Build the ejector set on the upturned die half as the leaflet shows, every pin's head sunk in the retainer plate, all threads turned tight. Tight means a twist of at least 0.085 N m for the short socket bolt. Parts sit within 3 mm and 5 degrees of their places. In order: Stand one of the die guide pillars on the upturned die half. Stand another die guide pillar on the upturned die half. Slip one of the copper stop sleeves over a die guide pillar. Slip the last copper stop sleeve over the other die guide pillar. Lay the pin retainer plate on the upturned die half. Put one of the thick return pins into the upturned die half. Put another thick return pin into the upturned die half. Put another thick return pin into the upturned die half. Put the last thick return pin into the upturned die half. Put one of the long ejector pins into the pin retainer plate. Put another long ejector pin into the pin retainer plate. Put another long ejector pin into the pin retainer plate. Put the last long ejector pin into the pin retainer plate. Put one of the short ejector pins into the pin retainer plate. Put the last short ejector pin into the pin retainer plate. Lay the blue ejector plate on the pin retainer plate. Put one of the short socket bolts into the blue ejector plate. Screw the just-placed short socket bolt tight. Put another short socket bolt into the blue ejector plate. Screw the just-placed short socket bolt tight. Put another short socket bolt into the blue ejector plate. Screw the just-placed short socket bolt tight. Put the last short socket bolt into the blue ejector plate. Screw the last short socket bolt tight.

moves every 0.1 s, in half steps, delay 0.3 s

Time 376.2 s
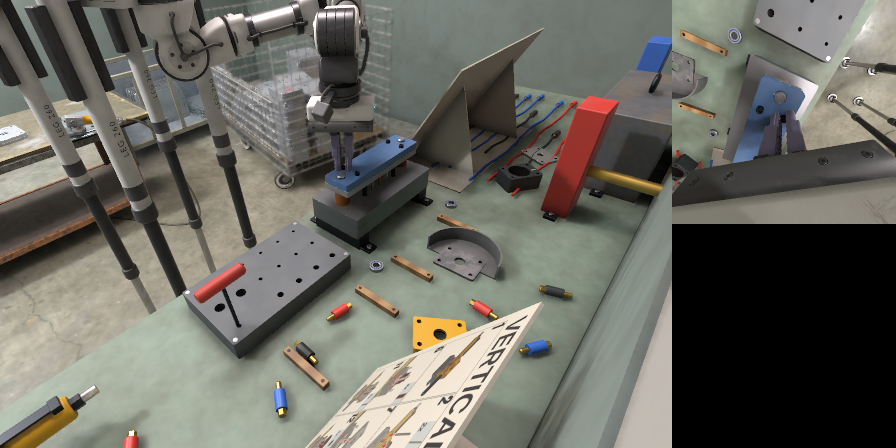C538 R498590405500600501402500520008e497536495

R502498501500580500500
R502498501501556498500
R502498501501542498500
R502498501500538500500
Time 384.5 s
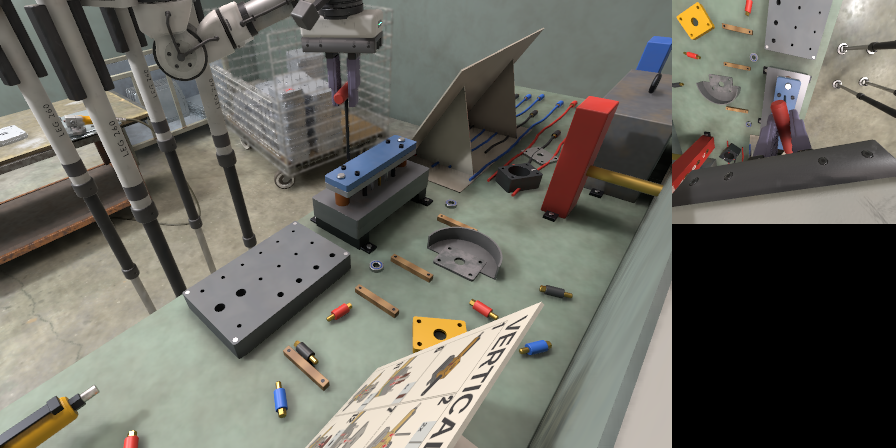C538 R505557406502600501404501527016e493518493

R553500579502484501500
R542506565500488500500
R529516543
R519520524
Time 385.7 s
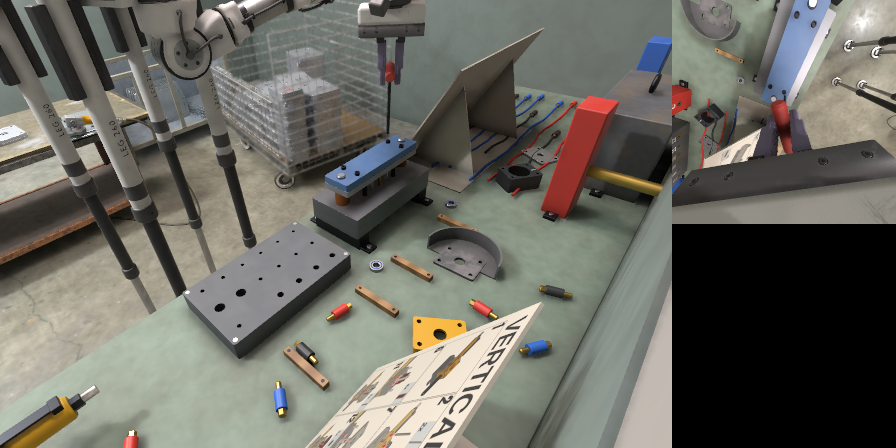C538 R522560430501600501401501511016e487523510

R498506499500494497500
R500504497
R500504500
R500504500
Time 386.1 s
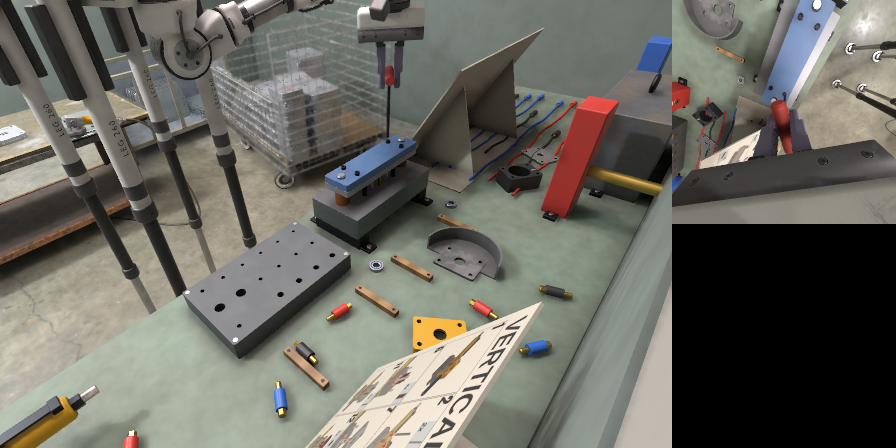C538 R521561430502600501400502507016e487523510

R500506500
R500506500
R500506500
R500506500
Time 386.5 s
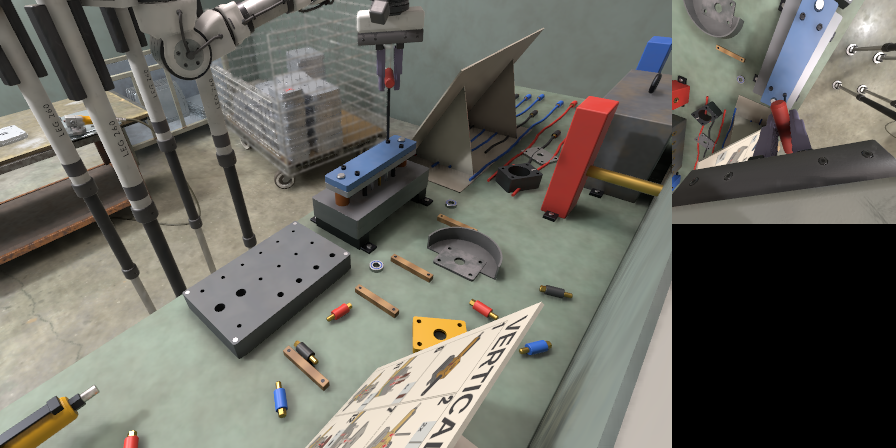C538 R521563430502600501400502507016e487523511

hold
hold
R498502499500508500500
R498502499500516500500
R498500499500520500500
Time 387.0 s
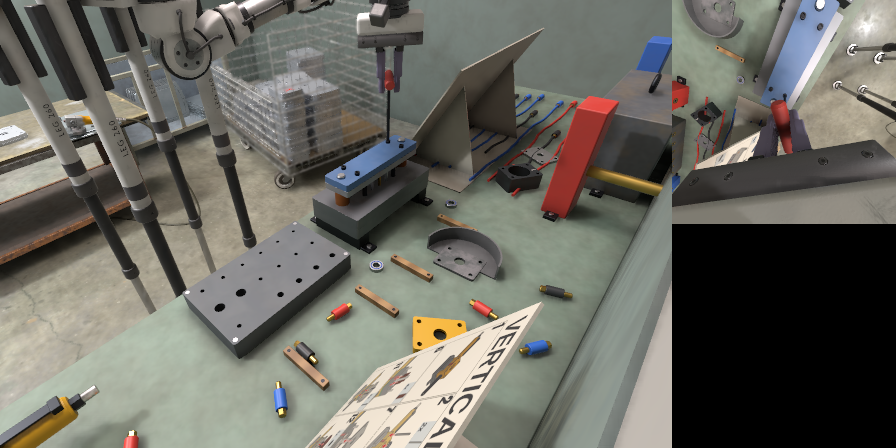C538 R521563430503600501400503507016e487524511

R500500500499518502500
R500500500499518502500e497498503
R500500500499520502500e495490503
R497500500500520500500e493484502
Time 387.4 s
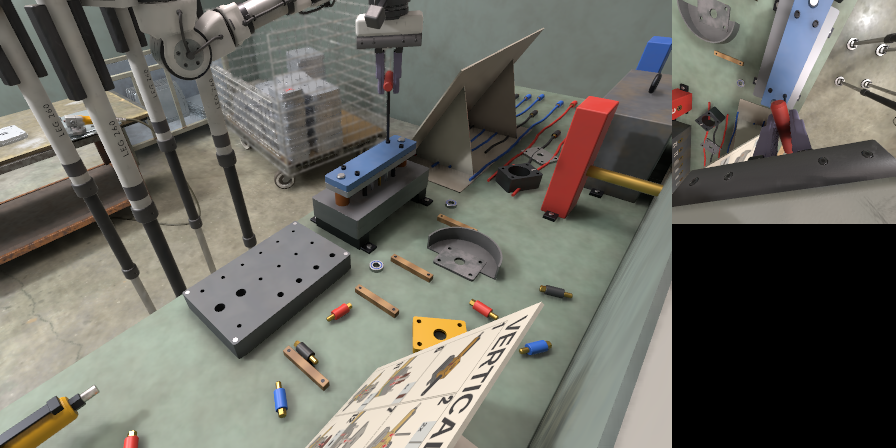C538 R521564430503600501401503517016e487525511

R498500499500520500500e493484502
R497500500500520500500
R497500500500520500500
R497500500500516500500
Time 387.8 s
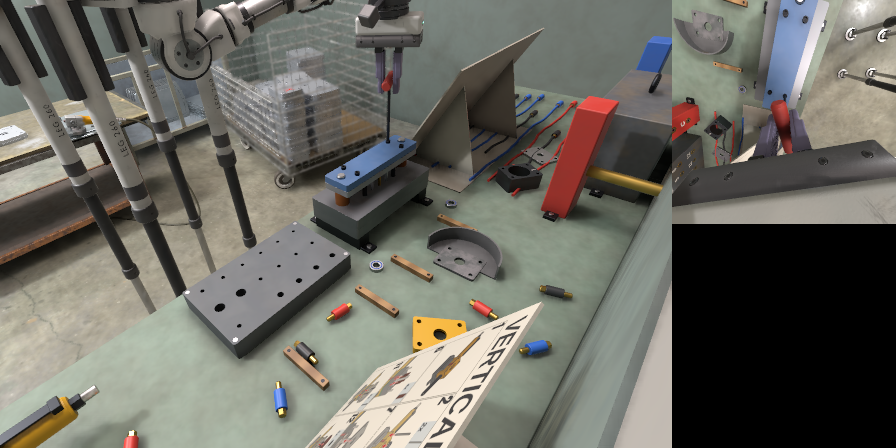C538 R521564430503600500405502530016e486522511

R500500500499510502500
R500500500499508502500
R500500500500498500500
hold
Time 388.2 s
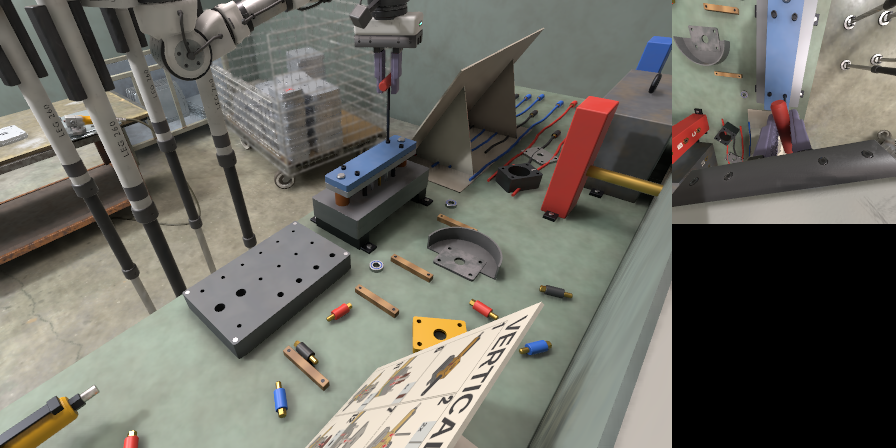C538 R521564430503600500409503541016e486522512

hold
hold
hold
R501486498
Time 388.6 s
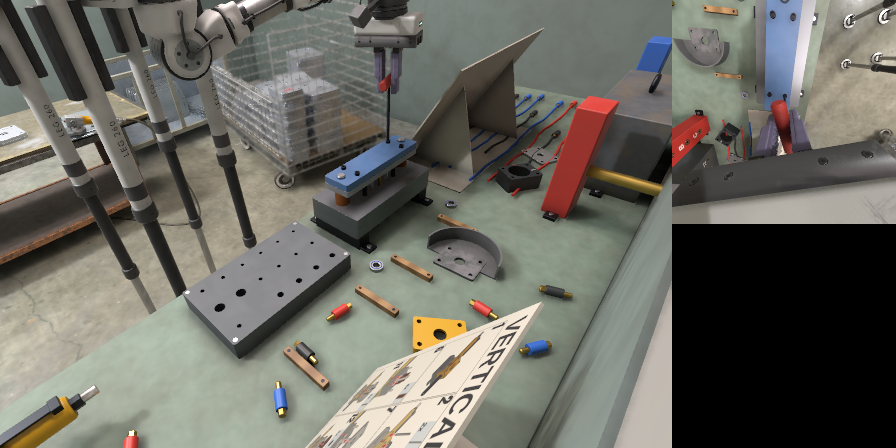C538 R521564430503600500409503541016e486522512

R503472497500498500500
R508470494500488500500
R513478490500476500500
R519486487500466500500
R522488487500462500500
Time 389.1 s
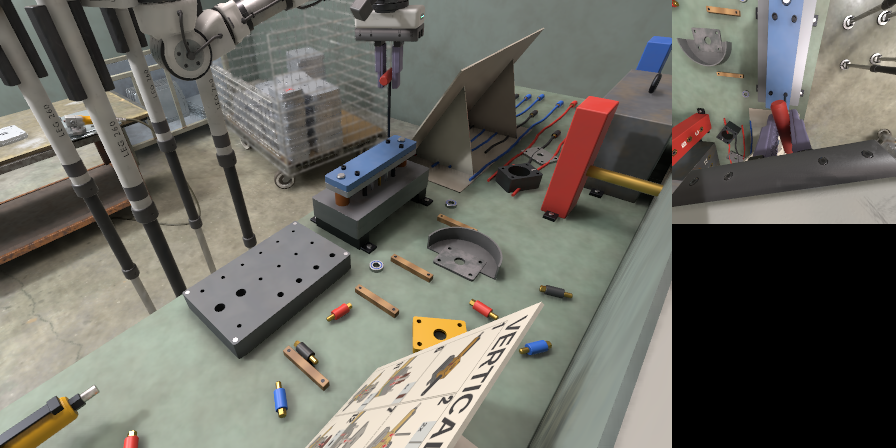C538 R522559429503600500407503536016e486520510

R519492490499462502500
R515498495497466500500
R514510493498480499500
R512520492
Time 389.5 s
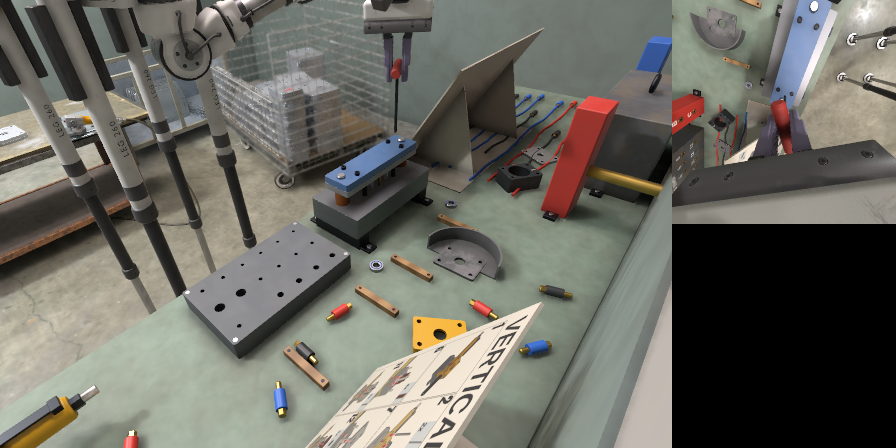C538 R526557427502600501401502510016e487517506

R508516494
R503506497500500500500
R500500500
hold
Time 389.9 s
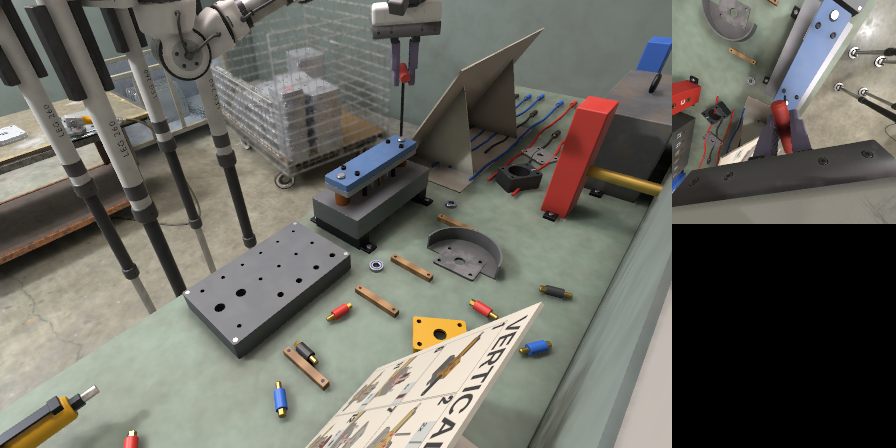C538 R528560426503600500400503505016e487517505

hold
R500502497500498500500
R498504493500494500500
R498506493500494500500
R498506493500494500500
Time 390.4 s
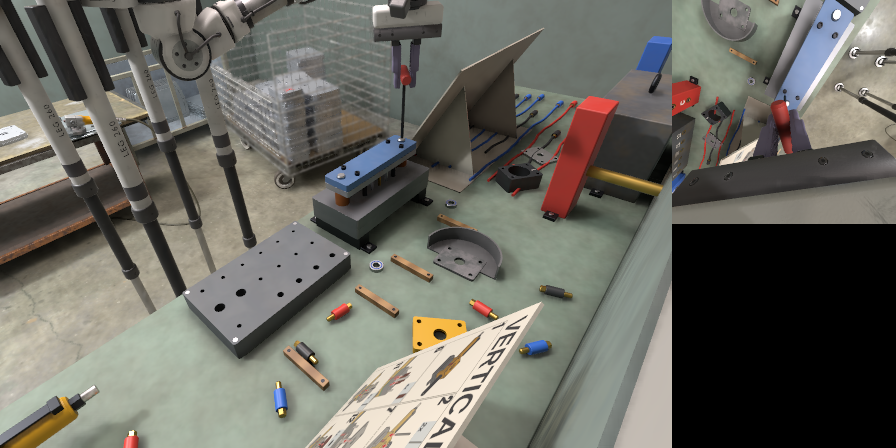C538 R528560425503600500400503504016e487517505

R498506496
R500504497499496502500
R501504498
R502504501
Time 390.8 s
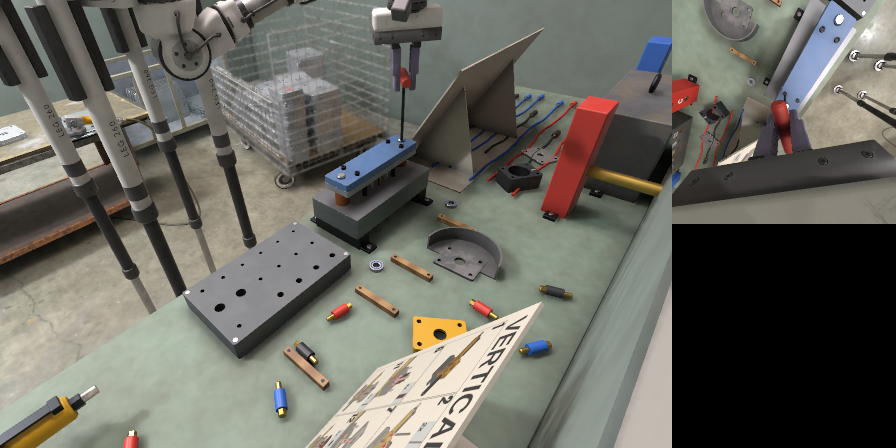C538 R528561424503600500400503500016e488517504

R500506500
R500506500
R500506500
R500506500
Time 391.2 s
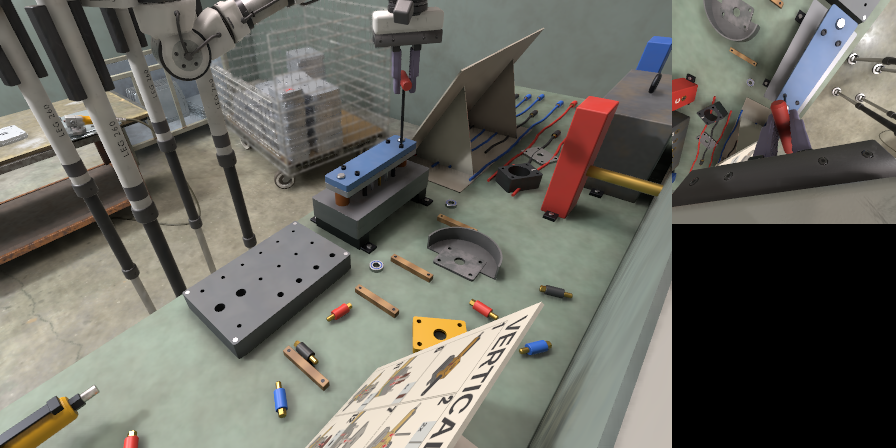C538 R528562424502600500400502499016e488518504

hold
hold
hold
R500502500
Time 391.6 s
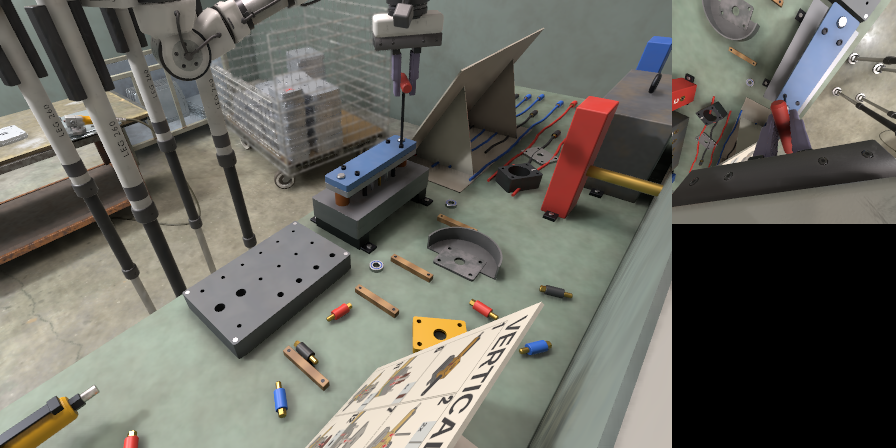C538 R528563424502600500400502499016e488518504

R498504499500502500500
R498504499500508500500
R498502499500514500500
R500502500499518502500
R500502500499520502500
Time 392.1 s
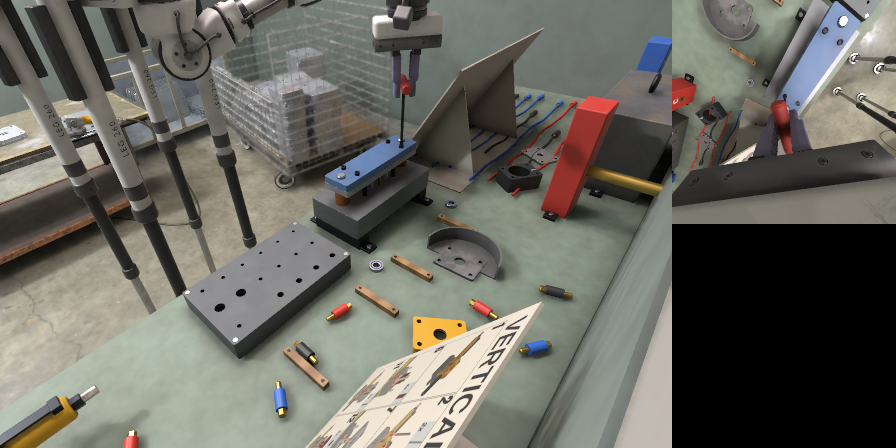C538 R528564424503600501400503501016e488519504

R500502500499520502500
R498502499500520500500
R498502499500522500500
R498502499500520500500
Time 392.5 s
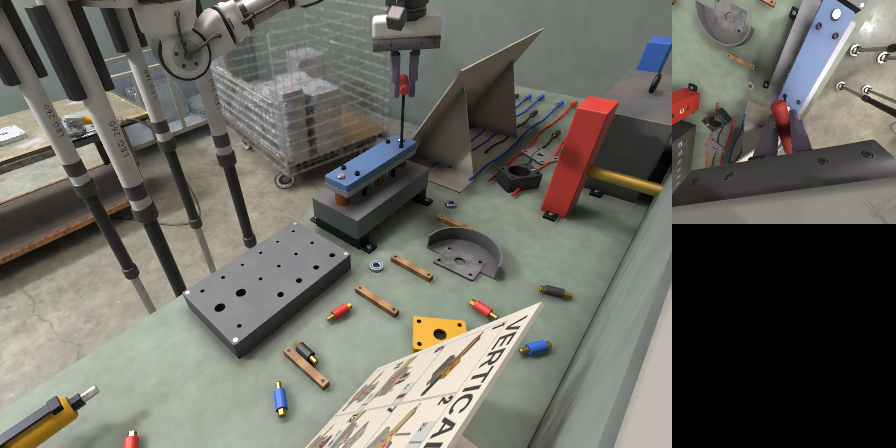C538 R528564424502600500401502512016e489520505

R500502500499516502500
R500500500500494500500
hold
hold
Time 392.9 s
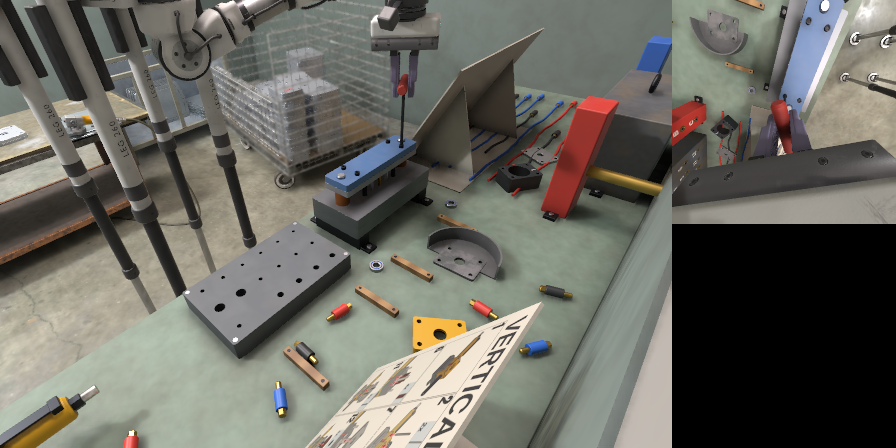C538 R527564424502600500403502526016e489521504

hold
hold
R500490500
R497478497
R485468484500504500500
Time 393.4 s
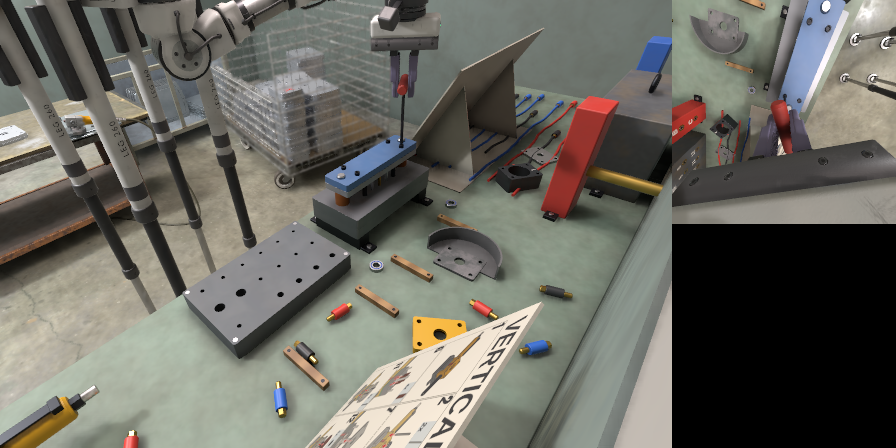C538 R527564424503600500402503521016e489520504

R471468470500508500500
R463478463500518500500
R461490462500528500500
R455498454500534500500
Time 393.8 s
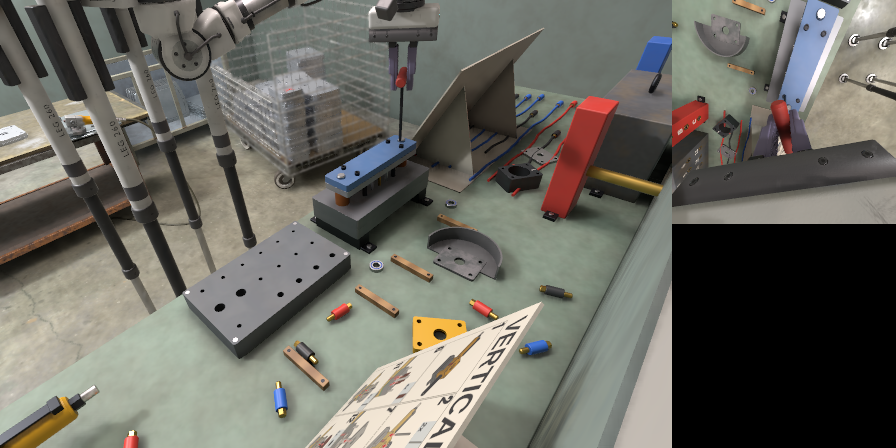C538 R525558421503600500403503524016e489517502

R447500442502536501500
R445500441502536501500
R449500449500534500500
R461502459499528502500
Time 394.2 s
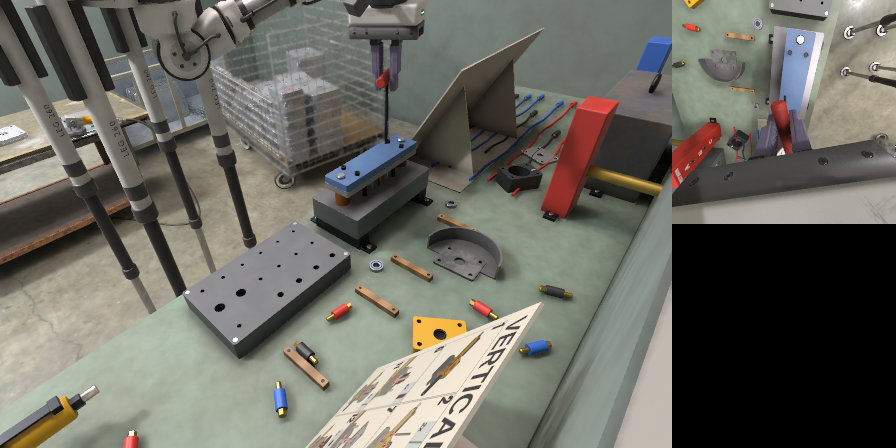C538 R516557411502600500410502544016e491517497

R469506466499520502500
R477514475
R485518484
R492512494500500500500
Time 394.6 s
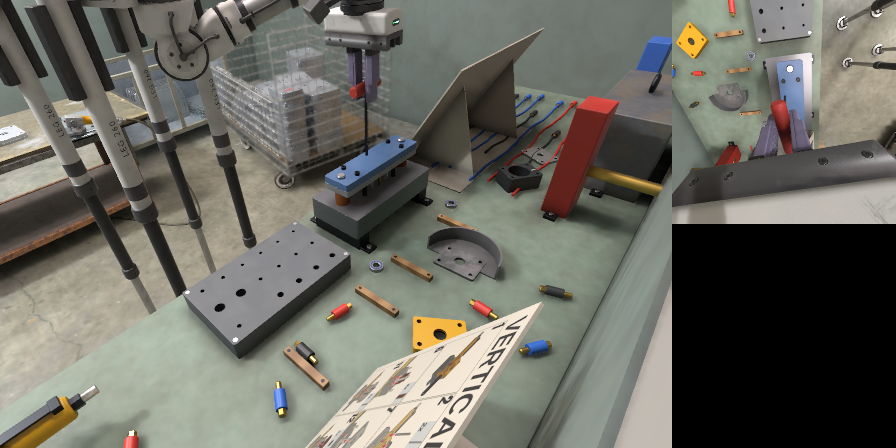C538 R507557402502600500421502561016e493517490

hold
hold
hold
R498502499500498500500
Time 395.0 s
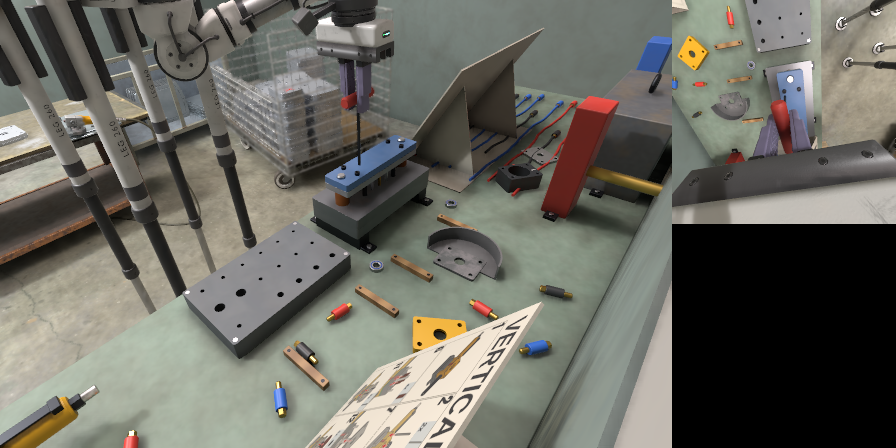C538 R505560400502600500422502562016e494518488

R500506497499496502500
R497506495499494502500
R497506495499494502500
R494504498498496499500
R496504499498498499500
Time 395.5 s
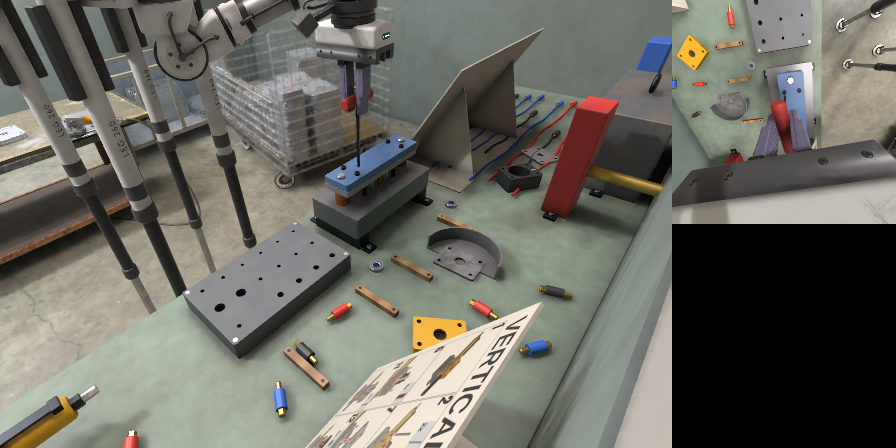C538 R505561400501600499420501560016e494519488

R498504499
R500504500
R500506500
R500506500
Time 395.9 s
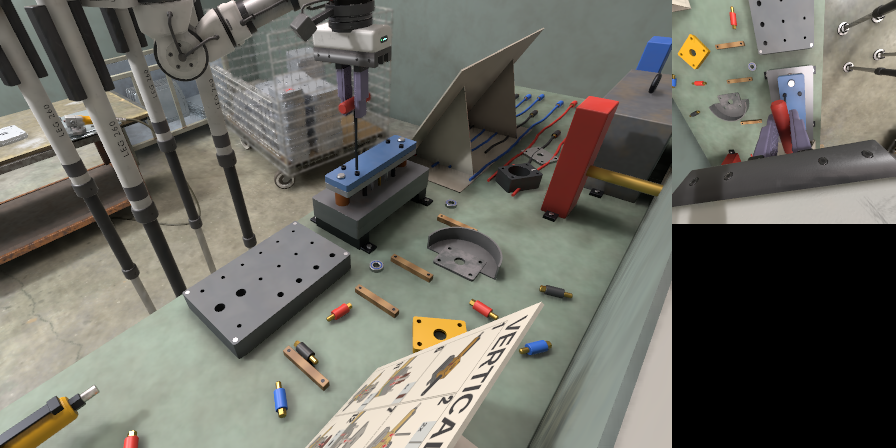C538 R504562399502600498419502559016e494519488

R500506500
R500506500
hold
hold
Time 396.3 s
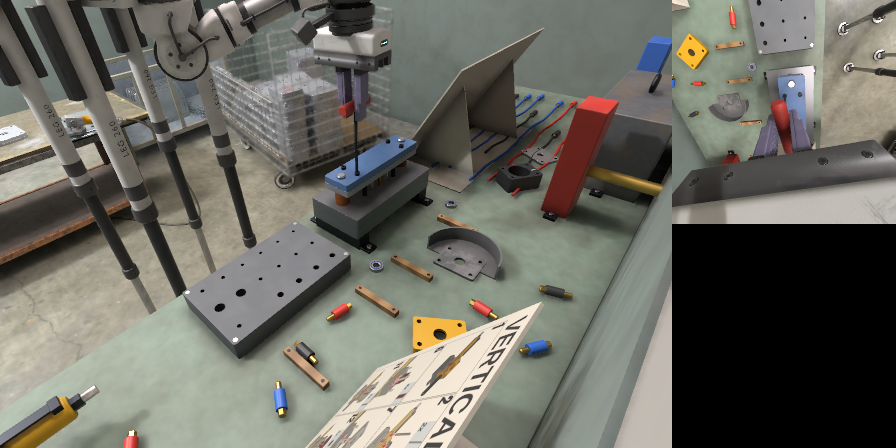C538 R504563399502600498419502559016e495519489

R503504500500506503500
R503504500500514503500
R499504502500520500500
R500500500500520500500
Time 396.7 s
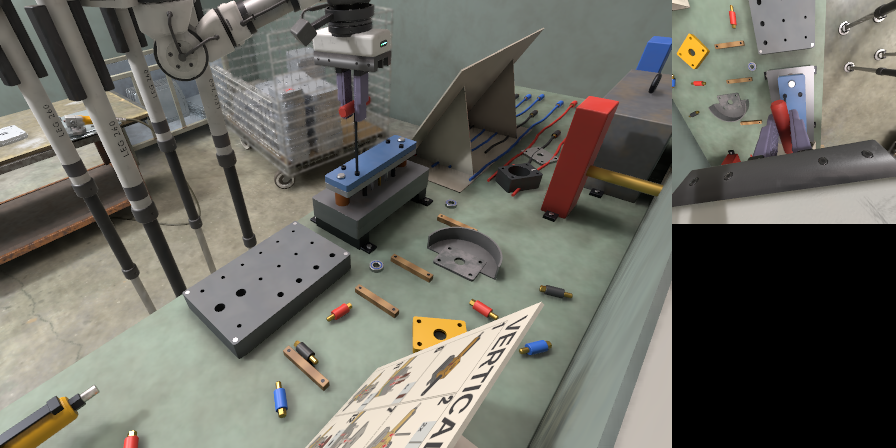C538 R504563399502600498420502560016e495519489

R500500500500520500500
R499500502500520500500
R500500500500520500500
R499500502500520500500
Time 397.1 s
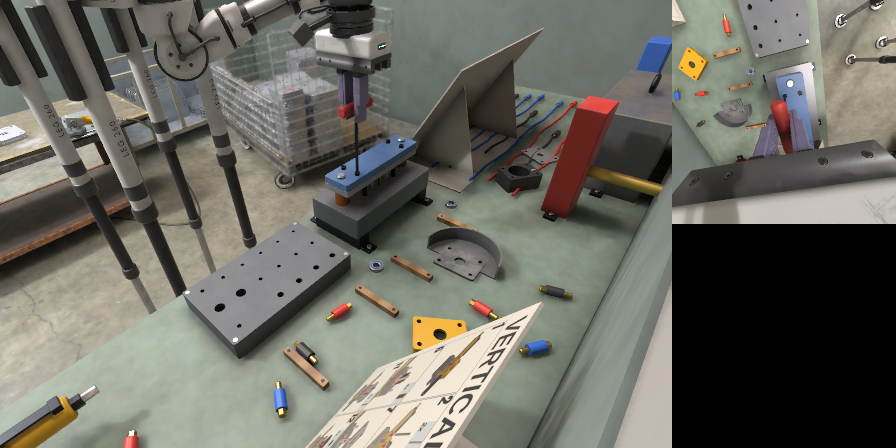C538 R504563399501600498430502572016e495521488

R499500502500520500500
R499500502500520500500
R499500502500516500500
R499500502500512500500
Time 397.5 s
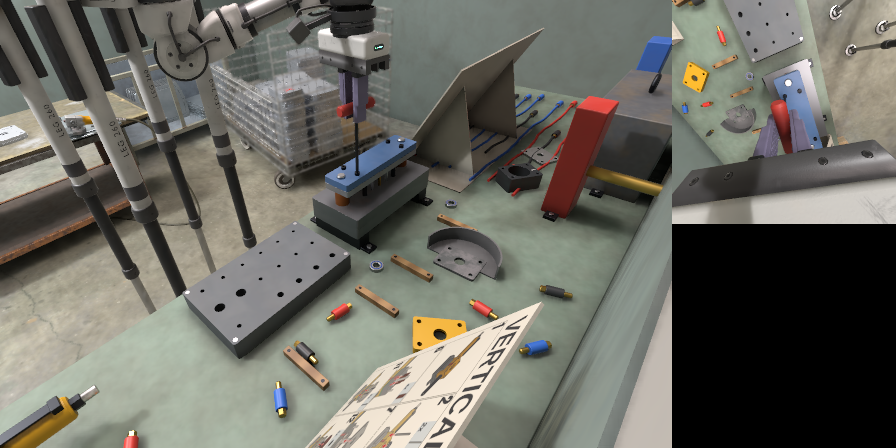C538 R504563399501600498441502580016e495522489

R500500500500498500500
R500500500
hold
hold
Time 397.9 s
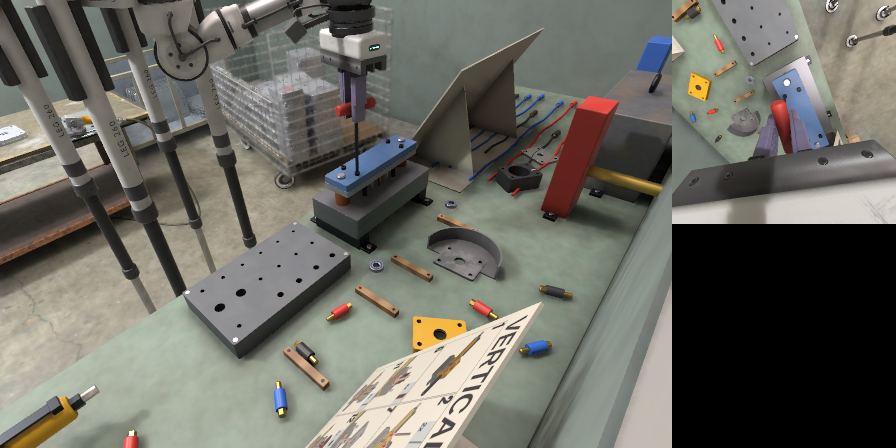C538 R504563399501600498445503583016e496523489

hold
R500486500
R500472500502498501500
R495466506502490501500
R490470512500480500500
R488484514500470500500
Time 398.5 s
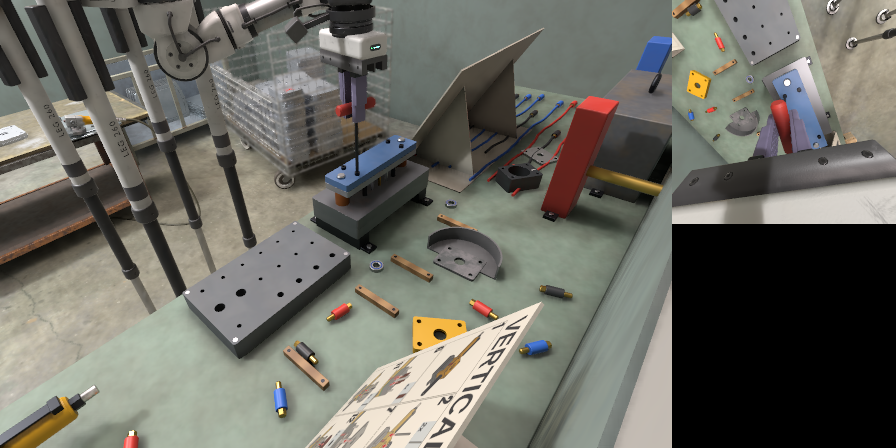C538 R504562399501600498443502582016e495522488

R488494514500464500500
R490502512500460500500
R490504512500460500500
R492504509502462501500
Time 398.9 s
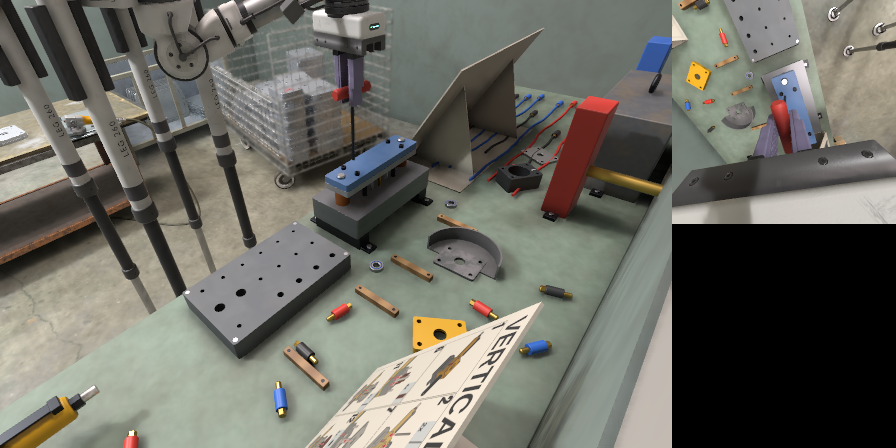C538 R502557401501600498431502572016e493518491

R497504510500466503500
R492510512499478502500
R490514512500490500500
R492510506
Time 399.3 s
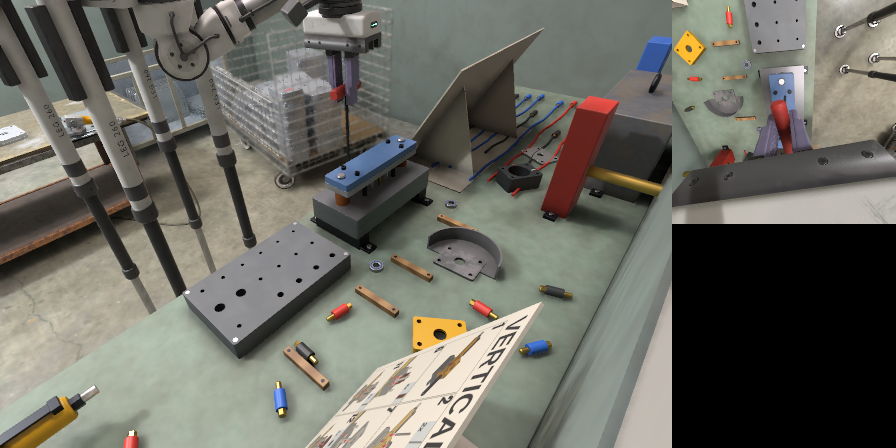C538 R500558404501600499412501548016e492515493

hold
hold
hold
R498502499500498500500
